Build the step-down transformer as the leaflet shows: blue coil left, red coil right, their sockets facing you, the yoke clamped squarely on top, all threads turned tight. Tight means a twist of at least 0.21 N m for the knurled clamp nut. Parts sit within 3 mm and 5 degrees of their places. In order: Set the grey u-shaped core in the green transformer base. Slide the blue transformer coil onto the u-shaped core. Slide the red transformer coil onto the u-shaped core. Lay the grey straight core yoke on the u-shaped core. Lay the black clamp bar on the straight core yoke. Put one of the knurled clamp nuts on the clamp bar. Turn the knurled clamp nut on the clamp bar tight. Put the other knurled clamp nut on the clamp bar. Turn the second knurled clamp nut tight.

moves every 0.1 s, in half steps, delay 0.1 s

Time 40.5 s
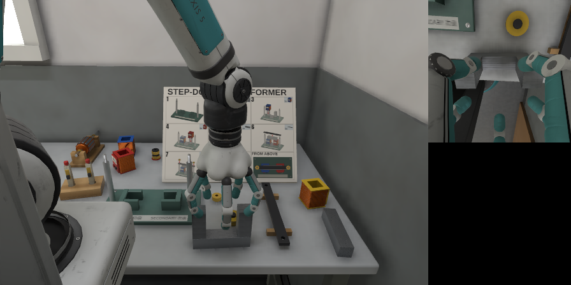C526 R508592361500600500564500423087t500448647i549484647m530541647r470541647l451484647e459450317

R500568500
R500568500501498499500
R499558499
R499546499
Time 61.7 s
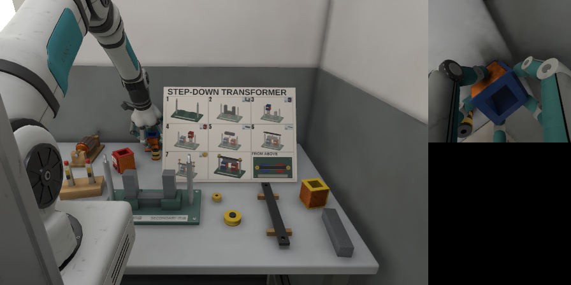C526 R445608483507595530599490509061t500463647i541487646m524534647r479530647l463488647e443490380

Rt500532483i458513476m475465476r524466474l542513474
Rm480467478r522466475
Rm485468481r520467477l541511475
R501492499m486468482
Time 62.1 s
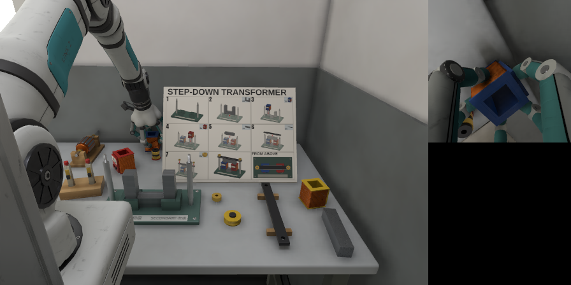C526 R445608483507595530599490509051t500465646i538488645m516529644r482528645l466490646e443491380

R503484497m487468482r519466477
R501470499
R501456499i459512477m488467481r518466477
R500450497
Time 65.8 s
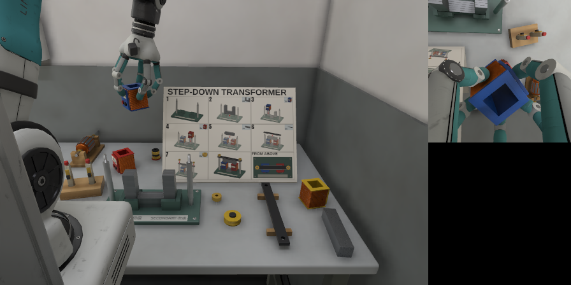C526 R447551433477597488434493575052t500464646i538487645m518528644r482527645l467489646e450458344

R503528438497448500500
R504530436497448500500
R504534434500448500500m501466485r506464481l543509471
R503542429500450500500
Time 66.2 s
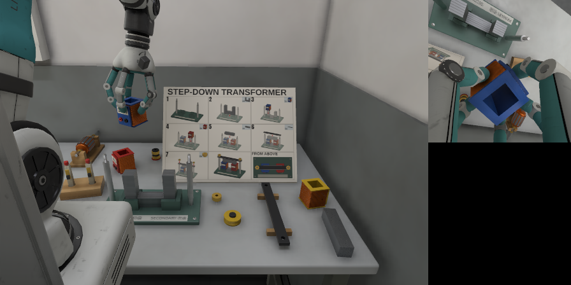C526 R448557419484596479410494544052t500464646i538487645m518528644r482527645l467489646e449455339

R503550427497450500500
R503554429497452500500
R503556438500460500500m501466486r505464481
R502550449500474500500
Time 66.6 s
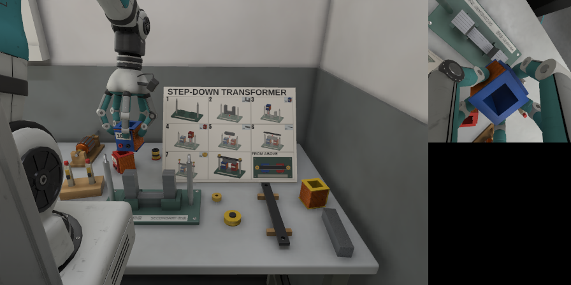C526 R449569403492596474400494507052t500464646i538487645m518528644r481526645l467489646e447453334

R504540466
R502526482
R502510493m502467487r504464482l544510471
hold
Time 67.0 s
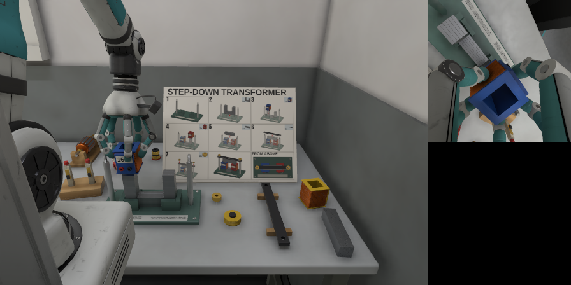C526 R449578396495596473400494496052t500464646i538487645m518528644r481526645l467489646e447453334

hold
hold
R499502499
R496510498499500501500
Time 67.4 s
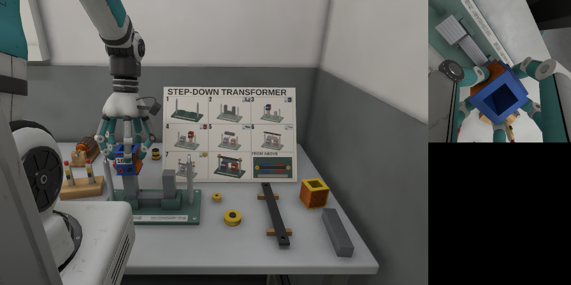C526 R449579396495596473400494496052t500464646i538487645m518528645r481526645l467489646e447453334

R497514497
R500512497
R501506499i457514474r505465481l544509470
hold
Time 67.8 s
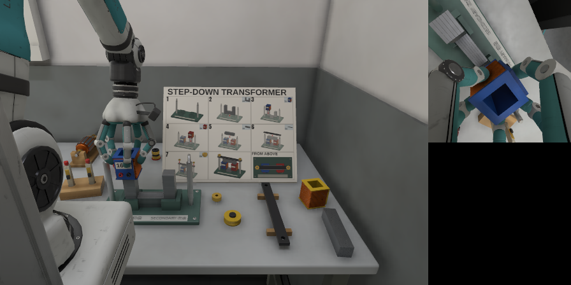C526 R448582396495596472400494496052t500464646i538487645m518528645r481526645l467489646e447454336

hold
Rt499533482i458514475m503468487
R503498497
R503512497501500501500
R500530497
R501544499
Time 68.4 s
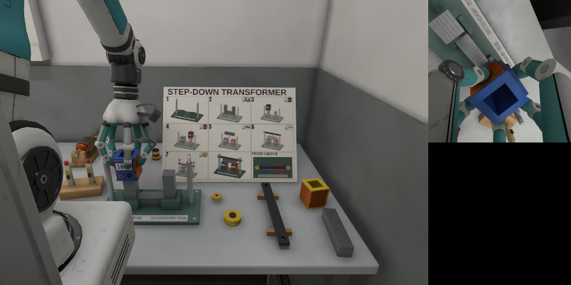C526 R448584396495596473400493496052t500464646i538487645m518528645r481526645l467489646e447455337

R503550497
R503544497
R500532497501500501500
R501522499
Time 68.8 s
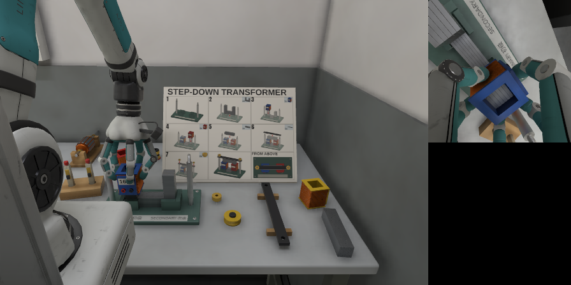C526 R448594395494596473400493496052t500464646i538487645m518528645r481526645l467489646e448458345

R501516499r504466482l545508469
R501506499
Rt499533481i457513474l544508470
hold
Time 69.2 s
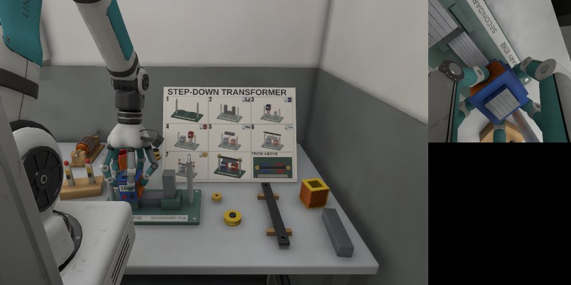C526 R448598396494596473400492496052t500464646i538487645m518528645r481526645l467488646e448459347

hold
R501500499t500518493i476507491m498484495r503481493l525505489
Rt500500501i499500500m500499500r501500500l501500500
Rt500499500i500500501m501500500r499500500l499500500
Ri500501500m501500500r499500500
Rt500500499i499500500m501500500r499500500
Ri500500499m502500500r498500500l499500500
Rt500496500i503498499m504503500r496503500l495498500
Rt500491500i508497500m509508501r491510500l490497500
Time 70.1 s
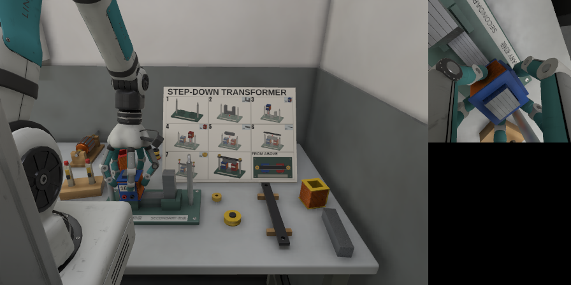C526 R448598396494596473400492496057t500461646i541486646m518530645r480529646l464488646e448459348

Rt500491500i509497500m510509501r492510500
Rt500496500i505499501m506506501r495507500l495499500
Ri501501500
Ri498501500
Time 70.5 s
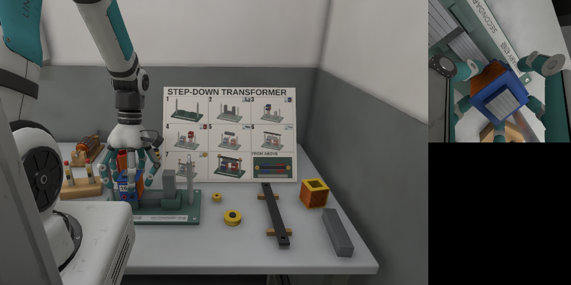C526 R448598396494596473400492496078t500453646i548484646m527538646r472538646l455485646e448460348

R500492497i497501500
R500480497i497501500
R501466499
R501452499
R503452497
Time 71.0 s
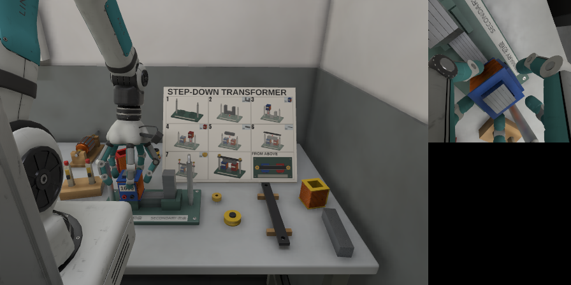C526 R448594395494596473400492496078t500453646i545485646m527538646r472538646l455485646e448458345

R501460499
R501474499
R501488499
hold
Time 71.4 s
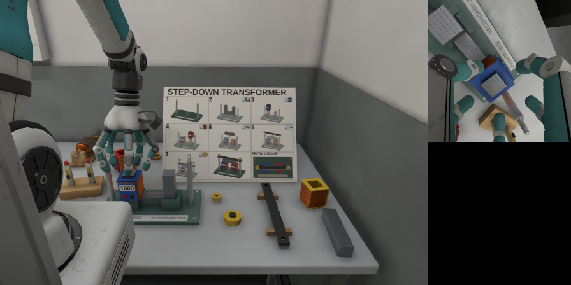C526 R448586395494596473400492496078t500453646i545485646m527538646r472538646l455485646e447455339

hold
hold
hold
R500484497506504497500t500497500i502499500m502502500r499502500l497499500
R500466497513508496500
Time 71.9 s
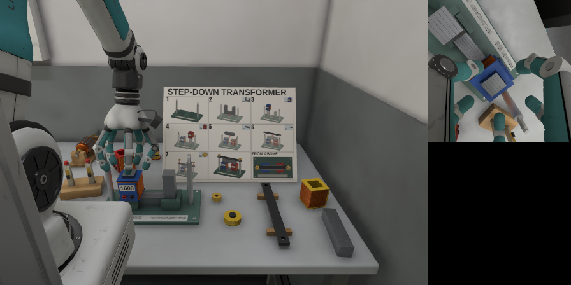C526 R448586396494596473400492496078t500453646i545485646m527538646r472538646l455485646e447455339

R500448497523516495500
R500438497533522494500
R499432501543528493500
R495432507547532495500
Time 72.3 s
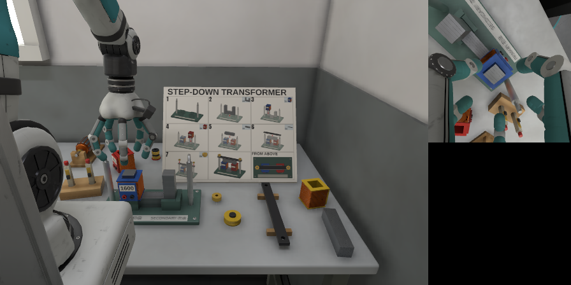C526 R448576396495599490400496506083t500450646i547485646m529540646r471540646l453485646e446450323

R492436512548534499500
R491442519548534505500
R487452533546536509500
R482464546542538513500
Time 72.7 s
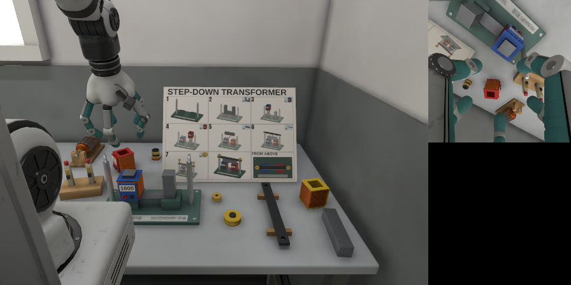C526 R446562400499596527405490529083t500450646i547485646m529540646r471540646l453485646e445449296

R476488560533542521500
R473510571523544528500
R471530575511548530500
R473544574500550533500
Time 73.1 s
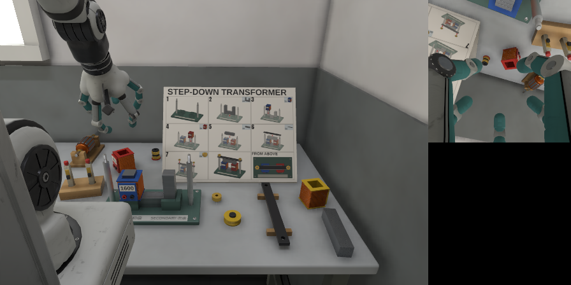C526 R442558411499587549418471549083t500450646i547484646m529540646r471540646l453485646e445449297

R474552570487548531500
R477556564475546526500
R478558558464542520500
R482558554460540515500
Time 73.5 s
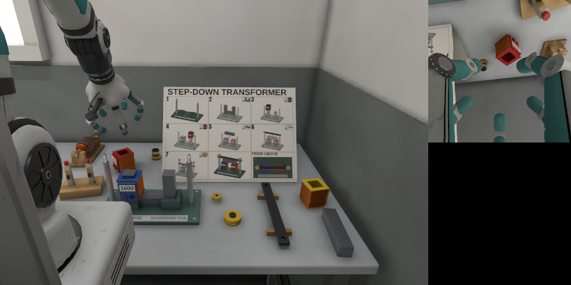C526 R435569428497590544454460579083t500450646i547484646m529540646r471540646l453485646e444450321

R482562552457540509500
R482566549459538505500
R484566545463532501500
R487562536472526499500
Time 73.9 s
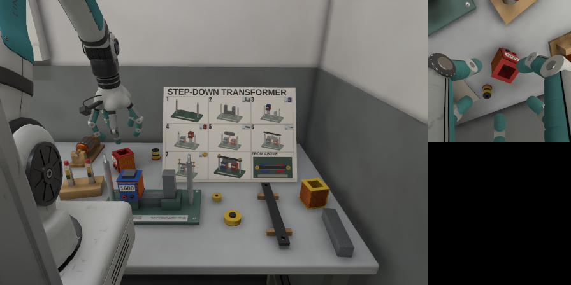C526 R431582438499599517480483597083t500450646i547484646m529540646r471540646l453485646e440461350

R493550522486516499500
R497536511496506501500
R500516503
R503504500
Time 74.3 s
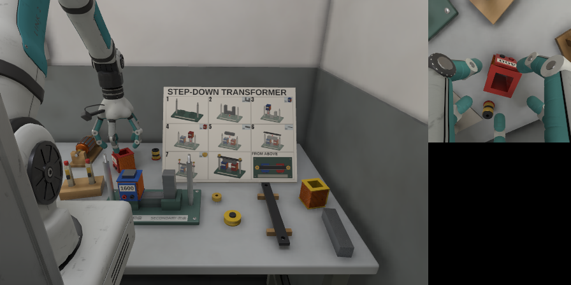C526 R428595445500600499497501600083t500450646i547484646m529540646r471540646l453485646e438471364

hold
R501498499
R501500499
R501514499
